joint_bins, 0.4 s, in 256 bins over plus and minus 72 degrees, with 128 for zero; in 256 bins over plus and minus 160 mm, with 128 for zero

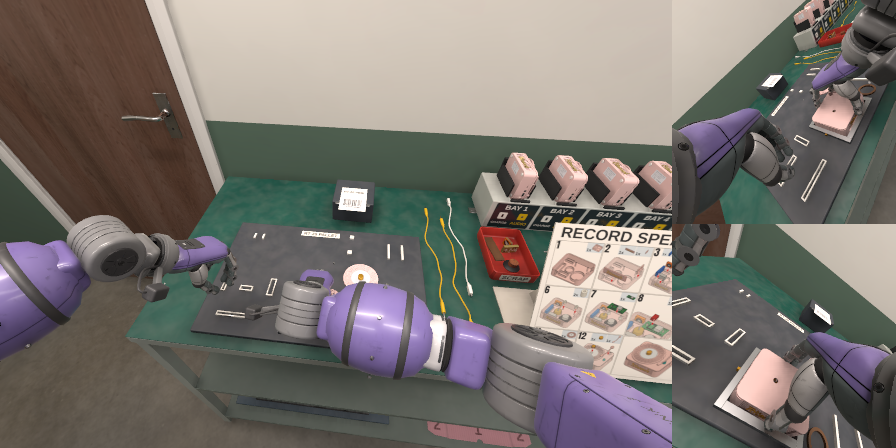R joints 54 8 -83 88 5 -82 84, 424 84 50, 4 1 -100, 100 -4 4, 82, tips 13 0 124, 23 98 127, 6 97 125, -10 43 56. L joints 26 65 -33 113 59 -50 5, 410 259 134, -1 0 -100, -86 51 0, 12, tips 15 -33 124, 24 -61 125, 7 -60 126, -10 -40 66. Torso joints 524. Base. Head 5 45. Camera 102 6 623, 71 6 -70, 8 -100 0

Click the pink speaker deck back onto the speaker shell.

129 129 129 132 129 125 127 231 125 88 134 129 147 126 128 149 130 128 128 128 127 128 128 129 128 128 129 33 128 128 128 128 128 128 128 128 128 128 128 128 128 128 128 128 128 128
